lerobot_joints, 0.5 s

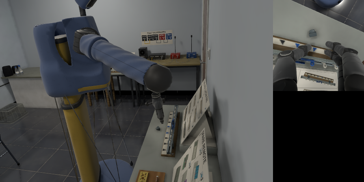R joints 71 54 -103 132 -68 -34 77, 495 -223 81, 15 9 -99, 7 99 10, 43, tips 0 -34 176, 15 32 178, -15 32 178. Torso joints 837. Base. Camera 272 -1457 798, 5 93 -37, 99 -9 -10
{"j1.pos": 70.9, "j2.pos": 54.0, "j3.pos": -103.0, "j4.pos": 132.4, "j5.pos": -67.8, "j6.pos": -34.4, "j7.pos": 76.7, "grip.pos": 28, "thumb_x.pos": 0.0, "thumb_y.pos": -33.8, "thumb_z.pos": 176.4, "index_x.pos": 15.2, "index_y.pos": 31.7, "index_z.pos": 178.1, "middle_x.pos": -15.2, "middle_y.pos": 31.9, "middle_z.pos": 177.9, "t1.pos": 836.9, "forward.pos": 0.0, "left.pos": 0.0, "turn_left.pos": 0.0}

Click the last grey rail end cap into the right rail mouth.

{"j1.pos": 68.6, "j2.pos": 57.1, "j3.pos": -104.4, "j4.pos": 132.9, "j5.pos": -64.0, "j6.pos": -37.7, "j7.pos": 77.1, "grip.pos": 28, "thumb_x.pos": 0.0, "thumb_y.pos": -33.8, "thumb_z.pos": 176.4, "index_x.pos": 15.2, "index_y.pos": 31.2, "index_z.pos": 178.8, "middle_x.pos": -15.2, "middle_y.pos": 31.8, "middle_z.pos": 177.9, "t1.pos": 837.0, "forward.pos": -0.1, "left.pos": -0.1, "turn_left.pos": 0.0}
